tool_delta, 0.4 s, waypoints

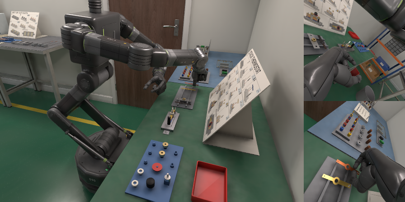R 252 465 995, 0 100 0, 39 0 92, 0, tips 17 35 106, 19 55 108, 6 43 69, -10 41 61, -21 40 55. L -7 421 851, -67 21 -72, -73 0 68, 19, tips 15 -23 125, 15 -71 125, 6 -44 74, -10 -40 66, -21 -39 60. Base. Camera 491, 1 50 87, 100 -1 0

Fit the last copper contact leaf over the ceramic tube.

R500500488t500501499i500498499m500500500r500499501l501499501 L500500501500500500501t500500500i499500500m500500501r500499500l500500500 B499500500
